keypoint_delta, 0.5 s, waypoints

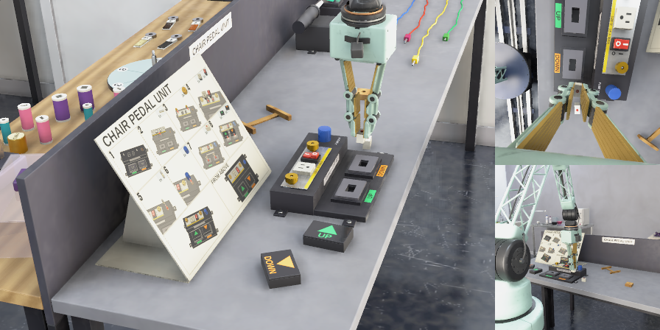R 203 771 1604, 0 100 3, -91 -1 41, 15. Camera 864, -3 47 88, 100 6 0

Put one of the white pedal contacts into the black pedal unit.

R496523451489499501514500486
